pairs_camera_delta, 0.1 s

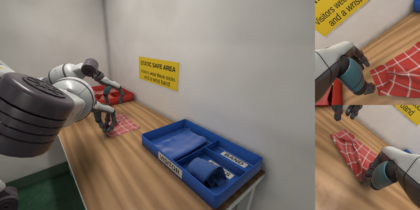R -268 121 890, -2 93 36, 75 -23 62, 0, tips 19 50 154, 31 62 155, 7 63 153. L -275 -20 1089, -2 93 36, -83 18 -52, 56, tips 21 -20 154, 30 -96 155, 5 -96 154. Base. Camera 477, 1 -93 -36

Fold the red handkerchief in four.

R: position x=+0 y=+0 z=+0 rotation rx=-0.1 ry=+0.0 rz=+0.1 thumb thumb_x=+6 thumb_y=+31 thumb_z=-14 index index_x=-2 index_y=-20 index_z=-9 middle middle_x=+0 middle_y=-8 middle_z=-4 | L: position x=+0 y=+0 z=+0 rotation rx=+0.0 ry=+0.0 rz=+0.0 grip=+1 thumb thumb_x=+0 thumb_y=+1 thumb_z=+0 index index_x=+0 index_y=+0 index_z=+0 middle middle_x=+0 middle_y=+0 middle_z=+0 | base forward=+0 left=+0 turn_left=+0.0
